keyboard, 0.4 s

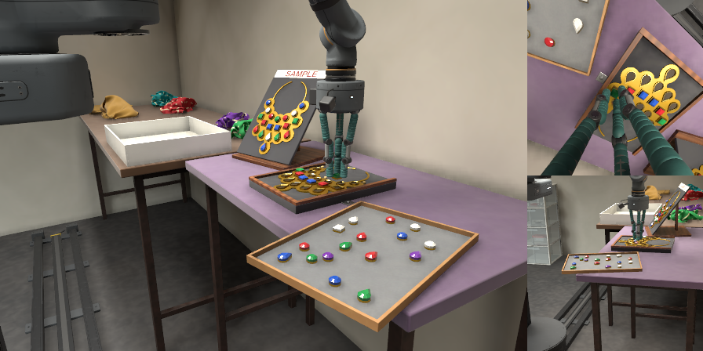R 158 257 843, -1 100 -1, -96 -2 -27, 19. Camera 325, -1 30 95, 100 3 0

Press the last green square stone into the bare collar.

> d3 f13 w7 e3 x6
